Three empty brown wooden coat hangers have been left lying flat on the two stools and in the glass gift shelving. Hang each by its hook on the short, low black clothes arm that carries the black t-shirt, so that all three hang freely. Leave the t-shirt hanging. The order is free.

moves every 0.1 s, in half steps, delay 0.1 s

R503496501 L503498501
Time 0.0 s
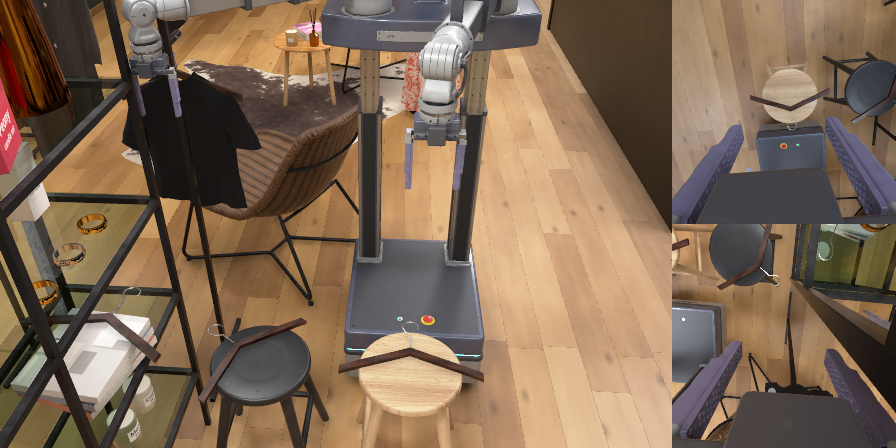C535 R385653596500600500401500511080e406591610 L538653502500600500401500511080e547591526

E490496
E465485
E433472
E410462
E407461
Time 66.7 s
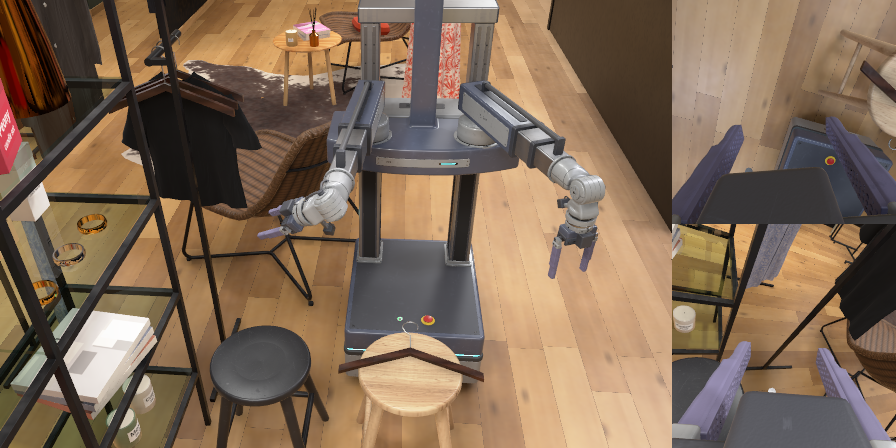C535 R449722568432556547534468588063e498687563 L636750549500600500404500473080e630687573

R601530432477500492500
R603530435478500490500
R608528440478502490500
R609528446478502490500
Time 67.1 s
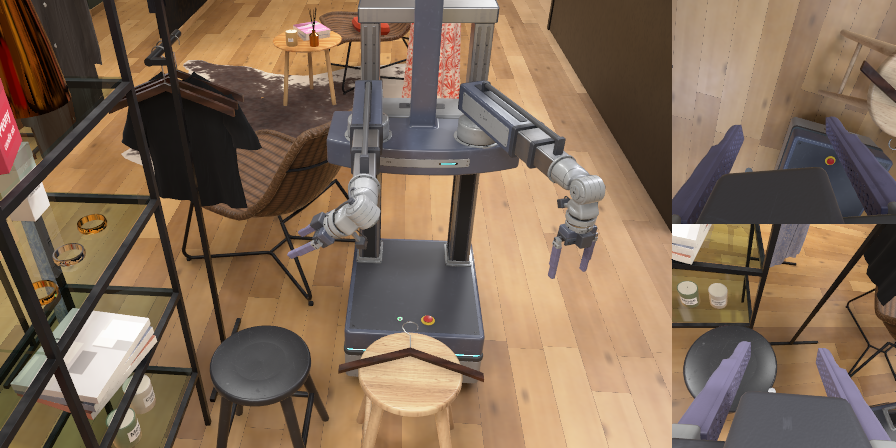C535 R470728555434566537533481592063e514687556 L636750549500600500404500473080e630687573

R611526451481502489500
R612524456483504489500
R618524459483504489500
R618522464483504489500
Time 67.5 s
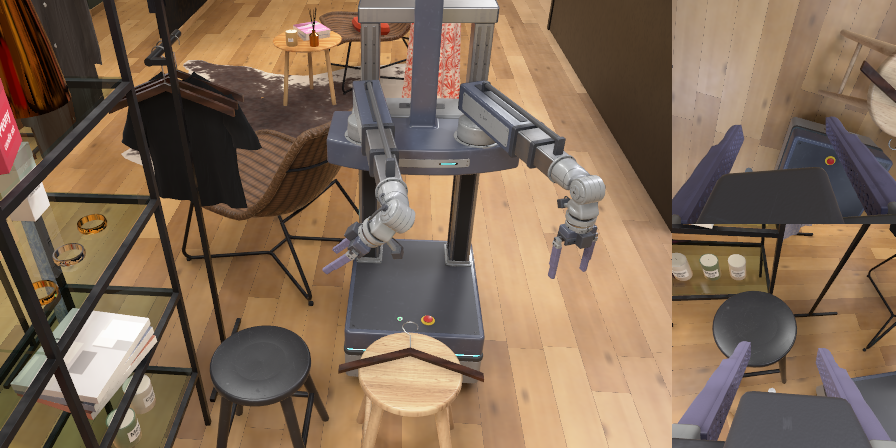C535 R492733545439574530534490593063e529687551 L636750549500600500404500473080e630687573

R622522468484504487500
R621520475486506488500
R621518479489506487500
R622518484489506487500
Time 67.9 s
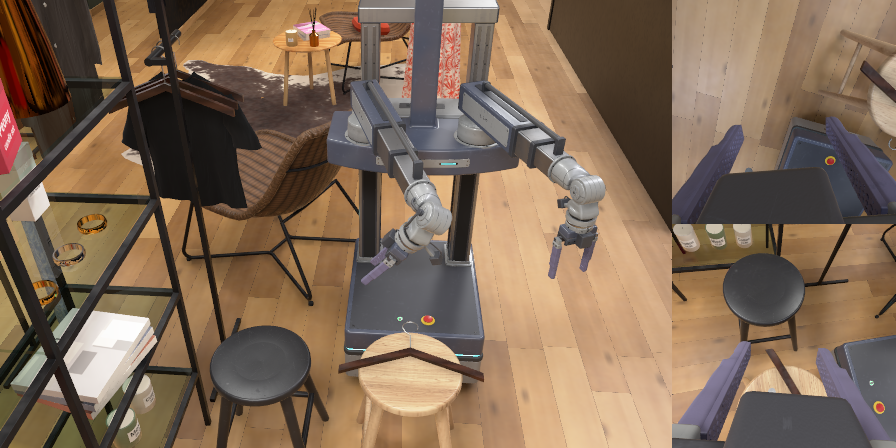C535 R515738539446581524537497593063e546687549 L636750549500600500404500473080e630687573

R625516488489506487500
R624516494491508488500
R624514499492508486500
R623512503493508487500
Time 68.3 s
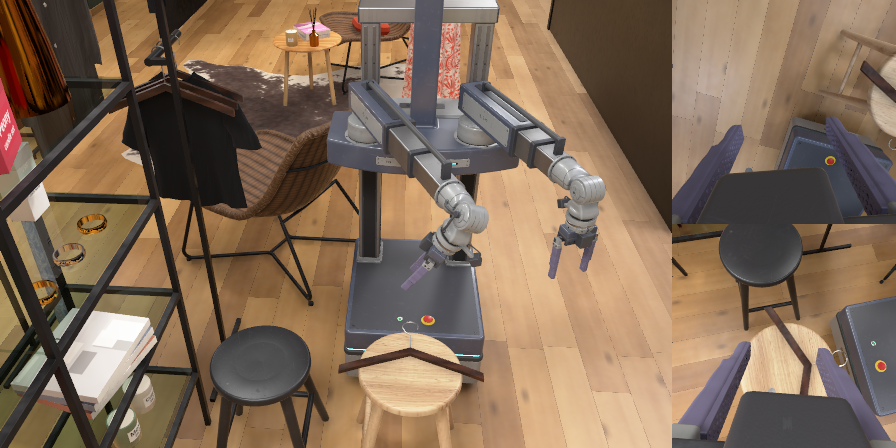C535 R537741537452585521540500592063e559687548 L637750549500600500404500473080e630687573

R621512507493508487500
R614510512495506488500
R600508513497506489500
R577504512498506492500
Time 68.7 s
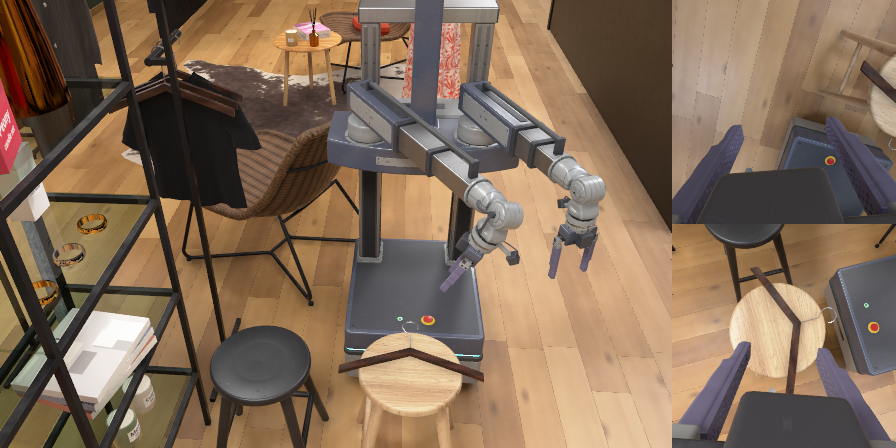C535 R560743538460590519545501589063e575687550 L637750549500600500404500473080e630687573

R559502509
R533500506500502496500
hold
hold
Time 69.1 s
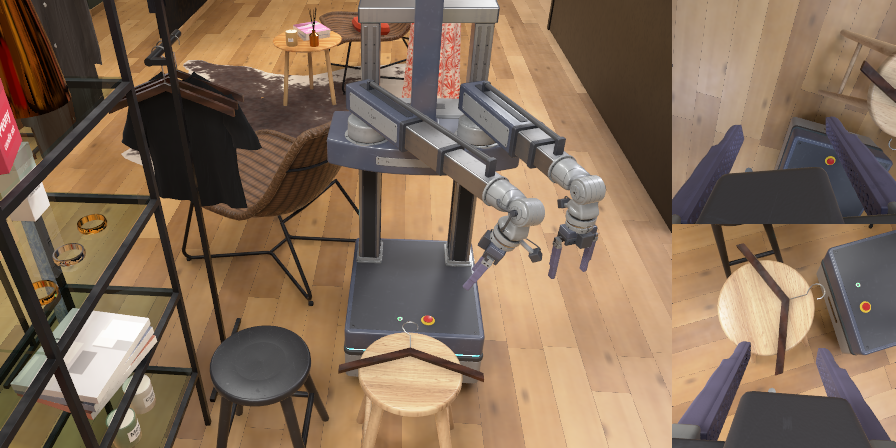C535 R573744540464591519547500588063e584687551 L637750549500600500404500473080e630687573

hold
R497500501 L500498500
R497506501e499508502 L500504500e502508501
R497516501e499518502 L500514500e502518501
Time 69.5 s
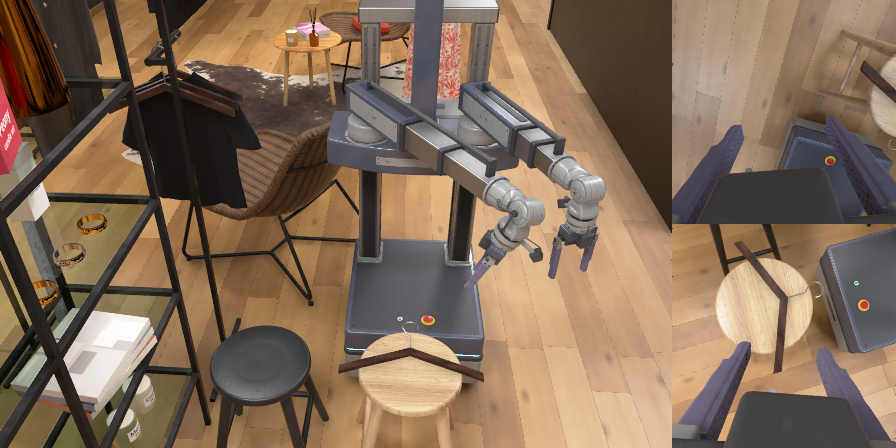C535 R573744540464591520547500588063e584687551 L637750549500600500404500473080e630687573

R499526502e502530501 L499526502e501530503
R499536502e502538501 L499536502e501538503
R500544500e499544502 L497544501e501544503
R498554499e496550503 L498554499e500550500
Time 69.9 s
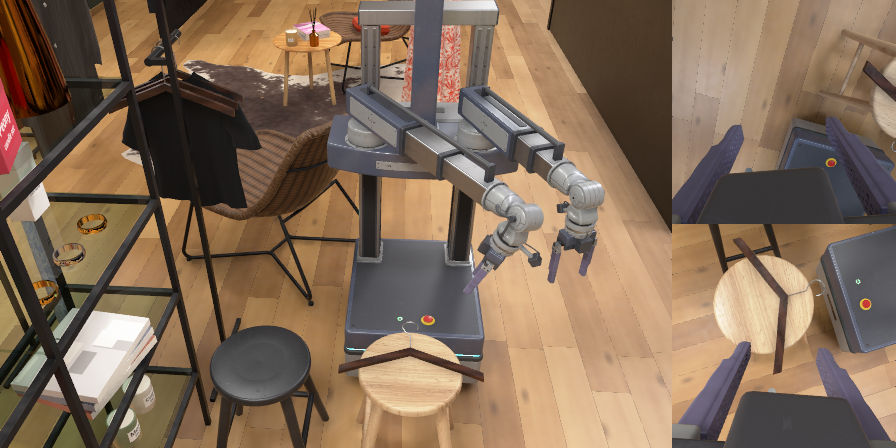C535 R573749540464591519547500588063e584692551 L637754550500600500404500473080e630692573

R498560499e493550505 L498560499e500550500
R499560502e494550506 L500560500e501550503
R499558502e498548504 L499560502e501548503
R499556502e499550502 L499560502e501550503
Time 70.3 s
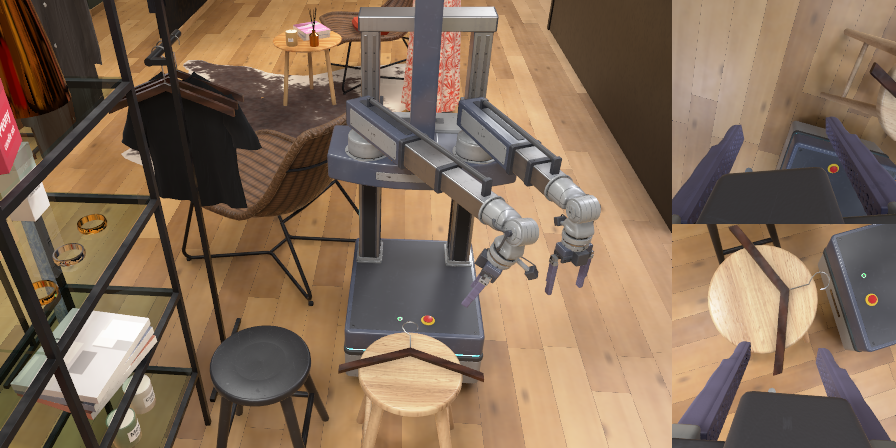C535 R573759540466592519547500588063e583702551 L637764549500600500404500473080e630702573

R498558499e499550502 L499562502e501550503
R498558499e499550502 L500562500e502550501
R500558500e499550502 L500562500e502550501
R499558502e499550502 L498562499e499550502
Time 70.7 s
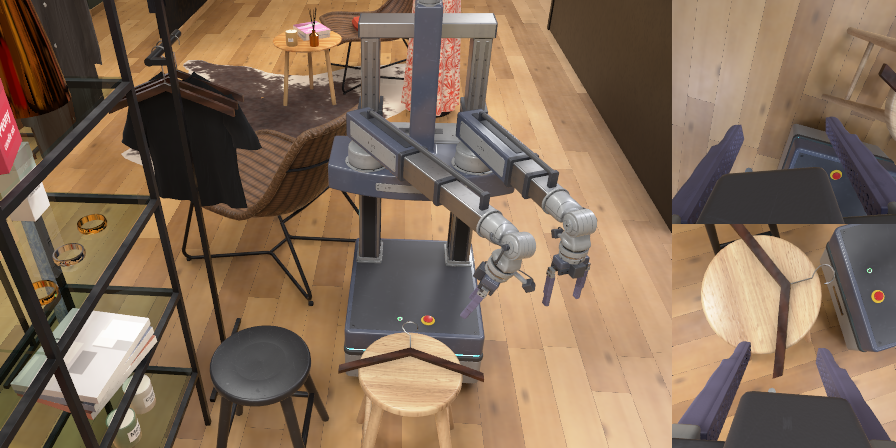C535 R573771540466592519547500588063e583714551 L637776549500600500404500473080e630714573

R499558502e499550502 L497560501e499550502
R499558502e499548502 L497560501e499548502
R500558500e500548500 L499560502e501548503
R500556500e500550500 L500560500e501550503
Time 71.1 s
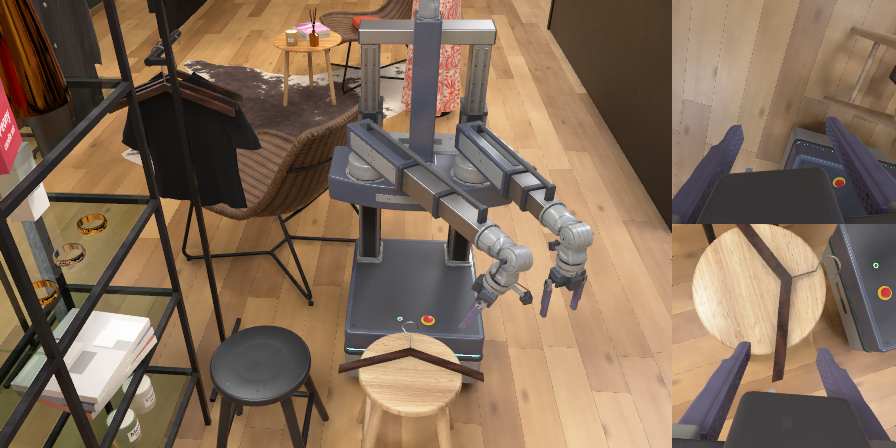C535 R573779540466592519547500588063e583722551 L637784549500600500404500473080e630722573

R498556499e500550500 L500560500e502550501
R498558499e499548502 L500560500e502548501
R499556502e499550502 L499560502e501550503
R499556502e499550502 L499560502e501550503
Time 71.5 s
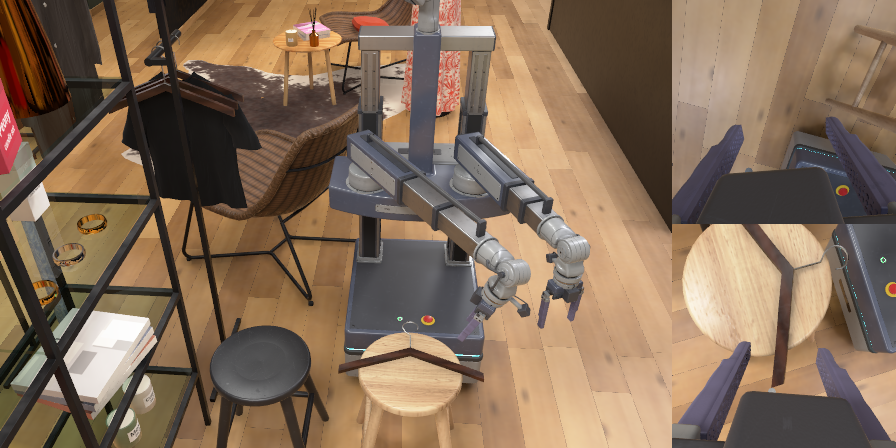C535 R573791540466592519547500588063e583734551 L637796549500600500404500473080e630734573

R499558502e499550502 L499562502e499550502
R500556500e500550500 L498560499e500550500
R500556500e499550502 L498560499e500550500
R500556500e499548502 L498560499e502548501
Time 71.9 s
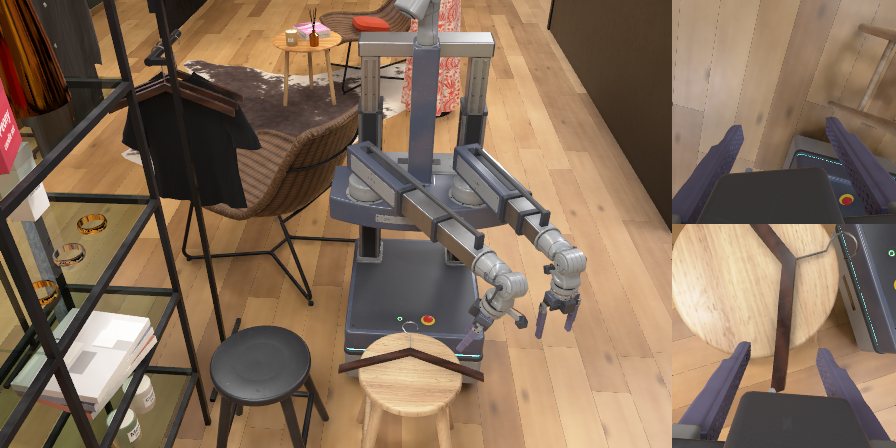C535 R573801540466592519547500588063e583744551 L637806549500600500404500473080e630744573

R497554501e500548500 L499556502e501548503
R497548501e504550497 L499550502e501550503
R500536500e506542497 L500540500e501542503
R500522500e505526498 L500524500e502526501
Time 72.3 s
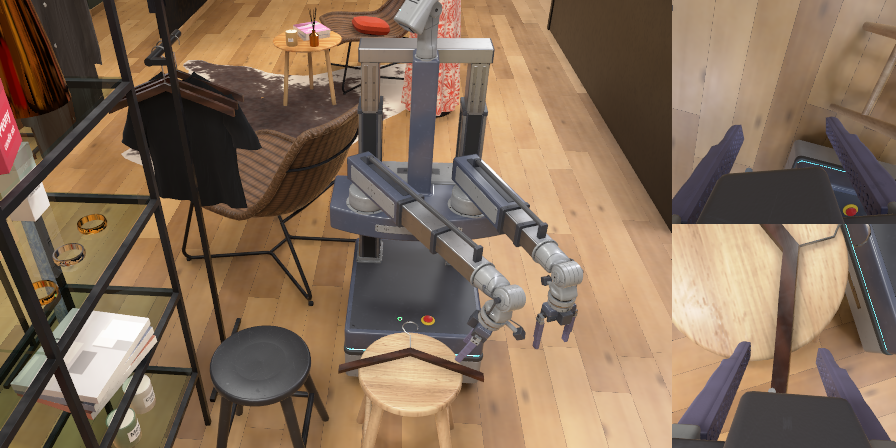C535 R573809540465592519547500588063e583752551 L637814550500600500404500473080e630752573

R500508500e502510501 L500508500e502510501
hold
hold
hold
R499504502e499506502 L500504500e501506503
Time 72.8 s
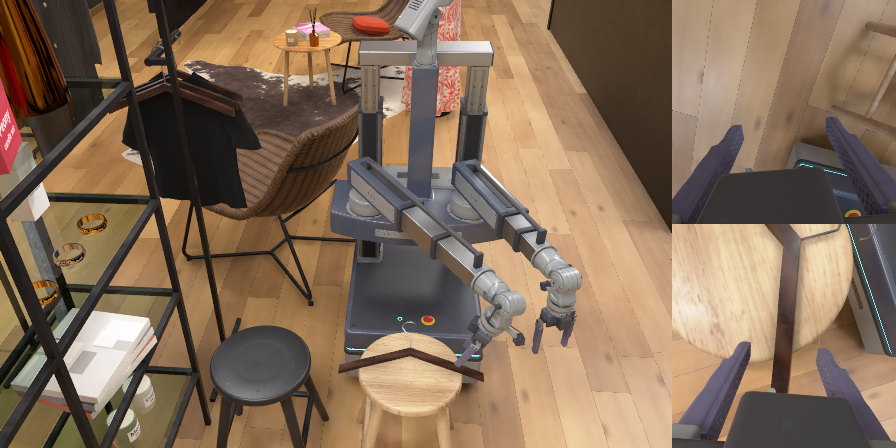C535 R573812540464591519547500588063e584755551 L637818549500600500404500473080e630755573

R499520502e499522502 L500520500e501522503
R499538502e499538502 L499538502e501538503
R500552500e499548502 L497552501e499548502
R500554500e496550503 L497554501e499550502
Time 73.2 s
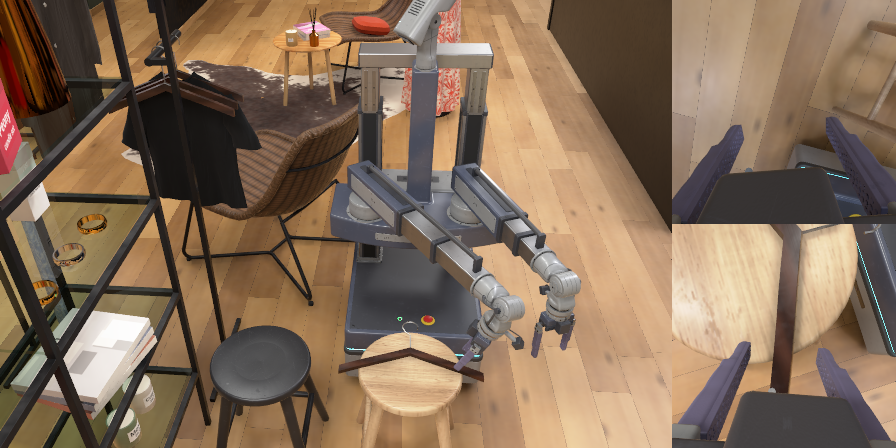C535 R573819540465591519547500588063e584761551 L637824550500600500404500473080e630761574

R498548499e500550500 L498550499e500550500
R498536499e503540499 L500536500e502540501
Re502520501 L500518500
hold
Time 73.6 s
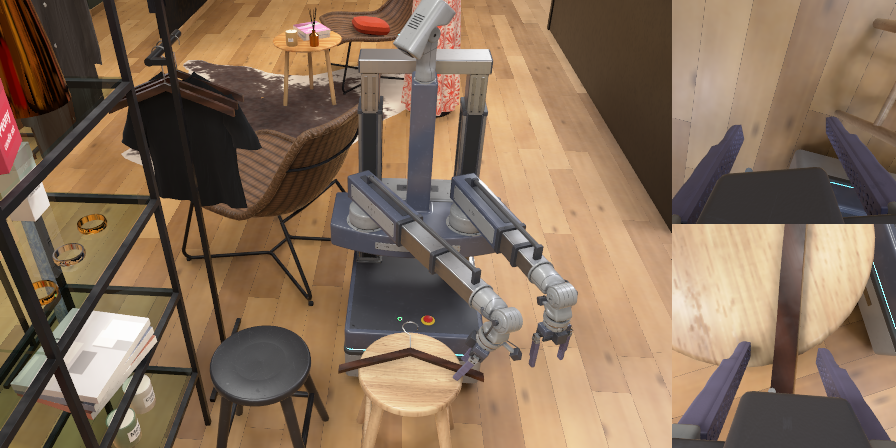C535 R573826540464591520547500588063e584769550 L637832549500600500404500473080e630769573

hold
R499498502
hold
R499498502500500500460
R500498500500500500460
R500498500500500500460
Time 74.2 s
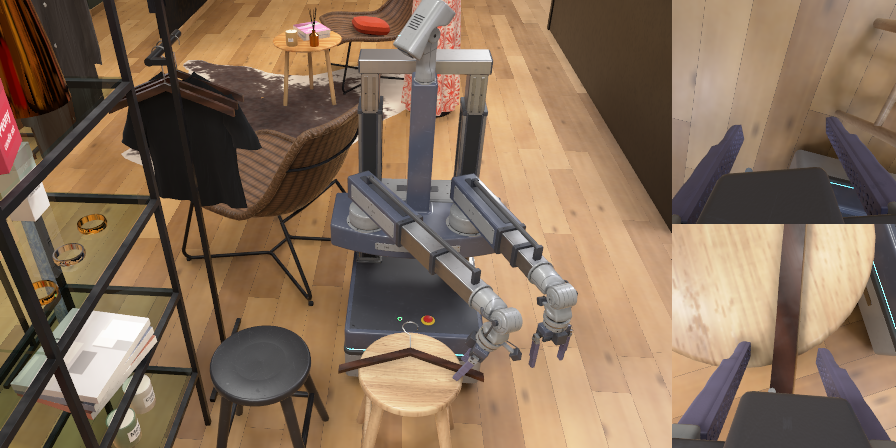C535 R573826540464591520547500588063e584769551 L637832549500600500404500473080e630769573

R500498500500500500460
R500498500500500500460
R500498500500500500460
hold
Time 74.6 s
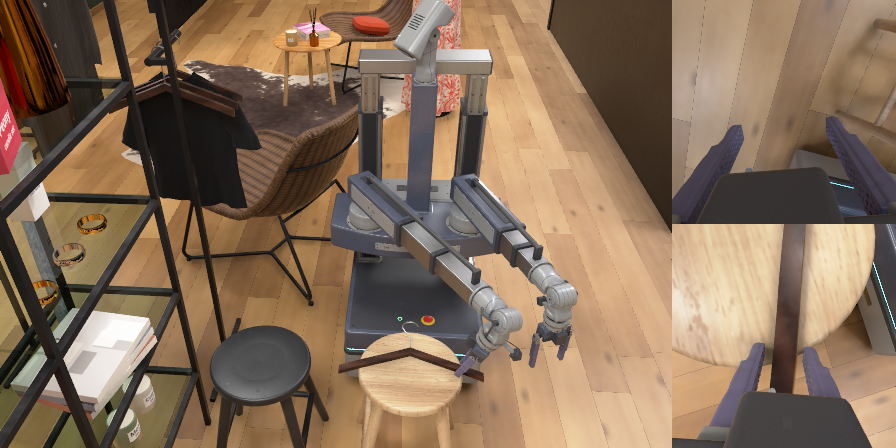C535 R573826540464591520547500588028e584769550 L637832549500600500404500473080e630769573

hold
hold
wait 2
R499492502 L500492500
R499484502e499486502 L500484500e501486503
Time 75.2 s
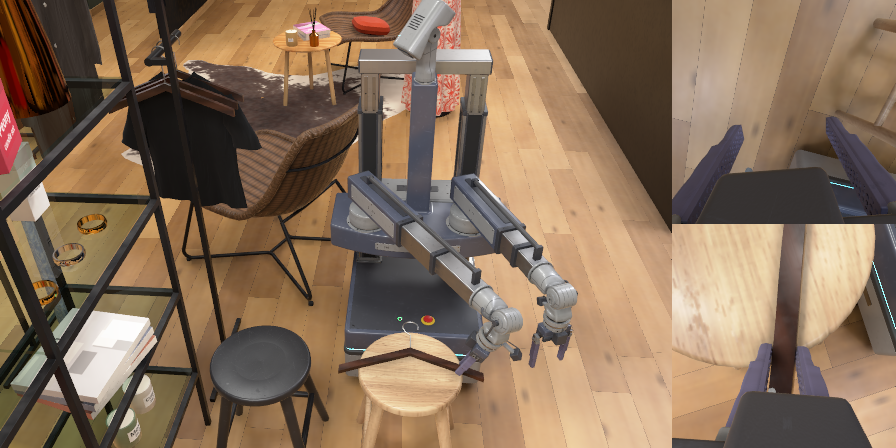C535 R573826540464591520547500588023e584769550 L637832549500600500404500473080e630769573

R497472501e499474502 L500472500e501474503
R498460499e500464500 L499462502e501464503
R500450500e504456497 L499452502e501456503
R500440500e506452497 L499442502e501452503
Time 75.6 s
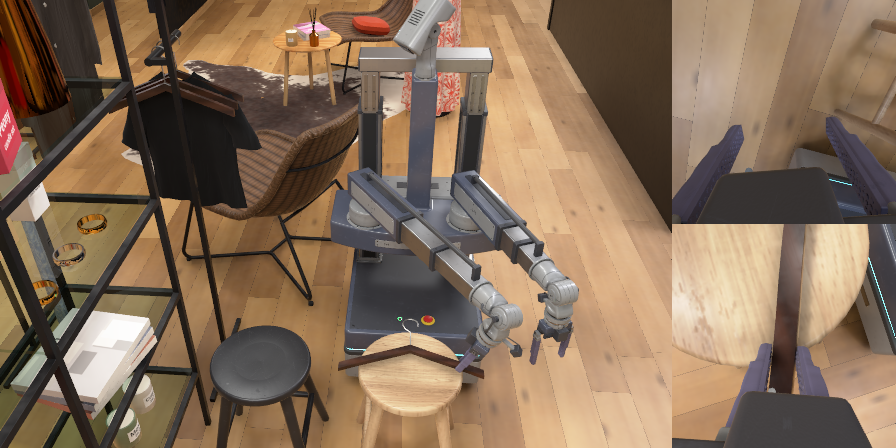C535 R573821540465591520547499588023e584762550 L637826549500600500404500473080e630762573

R499434502499500502500e509450496 L500434500e500450500
R500434500e508450498 L498434499e500450500
R500436500e505452498 L498434499e500452500
R500440500e501452498 L499436502e501452503
